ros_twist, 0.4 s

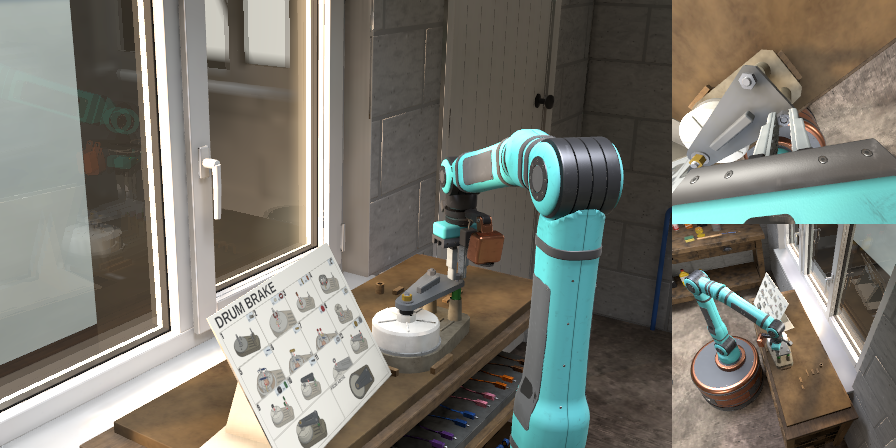R 419 -358 874, 0 0 -100, -46 -89 0, 16. Base. Camera -387 1252 1564, 55 -78 -31, -82 -58 1

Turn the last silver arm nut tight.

twist: {linear: {x: 0.001, y: 0.001, z: -0.001}, angular: {x: 0.01, y: 0.00, z: 1.76}}
gripper: {position: 0.031}
cmd_vel: {linear: {x: 0.000, y: 0.000}, angular: {z: 0.000}}
